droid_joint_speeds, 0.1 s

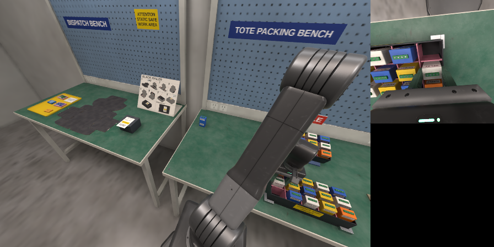R joints 28 40 102 0 38 -27, 406 -256 80, 0 0 -100, 2 100 0, 45. Torso joints 475. Base. Camera -89 31 727, 72 29 -63, 38 -93 0

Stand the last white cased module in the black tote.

[0.01, 0.01, 0.00, 0.01, 0.01, -0.01, 0.50, 0.000, 0.000, 0.000, 0.00]
